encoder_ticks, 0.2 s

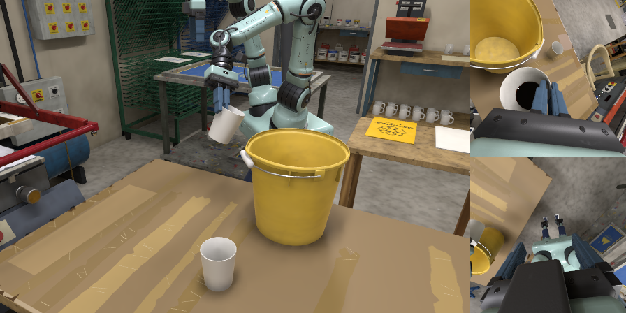R joints -69 25 -34 60 -6 107 35, 297 20 498, 0 0 -100, 0 -100 0, 94. L joints 30 -8 29 119 -66 63 -47, 312 391 336, 19 65 -74, 93 12 34, 10. Torso joints 317. Camera 589 1320 639, -30 -86 -42, -95 32 2
1258,2330,1664,2725,1975,3262,2444,94,2388,1958,2381,3401,1296,2770,1516,10,317

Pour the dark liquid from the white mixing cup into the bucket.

1257,2330,1664,2726,1974,3262,2444,94,2392,1800,2262,3454,1310,2577,1375,0,317
